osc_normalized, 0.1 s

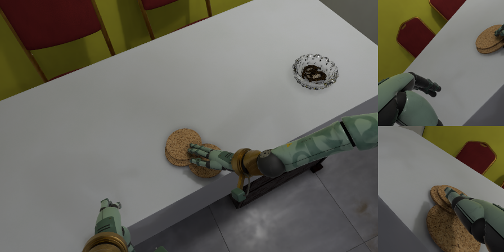R 439 -31 765, -4 32 -95, 97 22 3, 26, tips 47 87 62, 22 120 81, 5 131 83. L 388 196 887, 0 0 -100, -100 0 0, 81, tips 13 10 103, 18 -89 104, 3 -90 105. Camera 245 88 1420, 47 -18 -87, -46 -89 -6

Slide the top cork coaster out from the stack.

[0.013, 0.018, 0.005, 0.000, 0.000, 0.000, 0.47, 0.000, 0.000, 0.000, 0.000, 0.000, 0.000, -0.004, 0.006, -0.004, 0.003, 0.001, -0.001, 0.000, 0.000, 0.000, -1.00, 0.000, 0.000, 0.000, 0.000, 0.000, 0.000, 0.000, 0.000, 0.000]
